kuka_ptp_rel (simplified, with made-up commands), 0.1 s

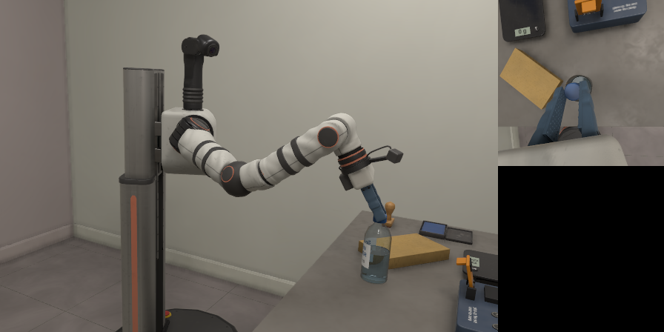R joints 57 52 62 -143 96 -10, 539 -469 910, 48 -14 -87, -27 -96 0, 28. Torso joints 600. Camera 262 -1384 1197, -2 98 -20, 100 3 4

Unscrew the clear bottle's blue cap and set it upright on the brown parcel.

PTP_REL {A1 1.19, A2 -0.06, A3 -2.73, A4 1.18, A5 -0.31, A6 -5.22}
GRIP(20.1)
